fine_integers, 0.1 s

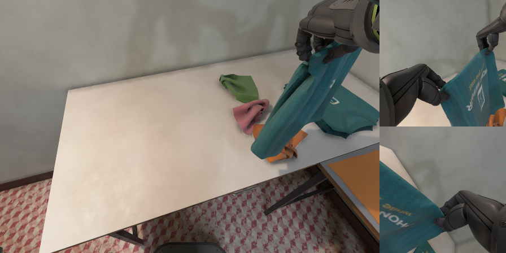R 543 -380 1272, 31 -1 -95, 81 52 26, 2, tips 16 27 105, 18 43 106, 2 40 106, -11 38 102, -24 74 92. L 391 -215 1270, 36 -33 -87, -92 -30 -26, 3, tips 11 -27 105, 18 -43 106, 7 -42 106, -11 -41 103, -23 -40 92. Base. Head 0 52. Camera 127 -1 1411, 62 0 -79, 0 -100 0
54337,-37960,127179,13976,24888,2128,153,1640,2736,10476,1837,4303,10578,218,3995,10632,-1092,3801,10235,-2354,7423,9200,39081,-21472,127028,23766,-18321,7763,312,1079,-2684,10467,1796,-4265,10568,729,-4248,10648,-1140,-4085,10342,-2272,-4030,9202,0,0,0,7,9023

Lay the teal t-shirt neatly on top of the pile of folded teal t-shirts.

54392,-37997,127174,13974,24888,2134,0,1668,5944,8958,1520,2309,9550,476,2939,10015,-1085,3833,10229,-2323,7439,9224,39125,-21499,127029,23762,-18313,7770,0,1670,-6007,8906,1574,-2326,9612,405,-3197,10030,-1076,-3851,10238,-2266,-4027,9202,4140,-3045,-599,-5,9020
